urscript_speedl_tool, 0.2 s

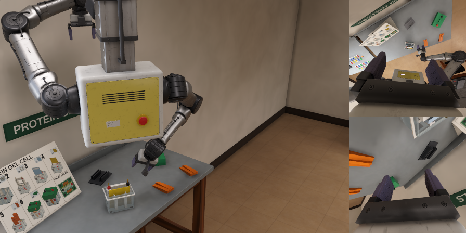R -163 904 1550, -46 78 41, -89 -40 -24, 74. L -436 287 1689, 0 100 1, 95 0 33, 94. Base. Camera 1069, 0 38 92, 100 -1 0

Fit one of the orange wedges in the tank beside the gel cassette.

speedl(in_tool([0.052, -0.218, -0.051, -0.27, -0.44, -1.01]), a=5) # right
rq_move(54) # right
speedl(in_tool([0.000, 0.000, 0.000, 0.00, 0.00, 0.00]), a=5) # left
rq_move(0) # left
set_base([0.000, 0.000, 0.00])
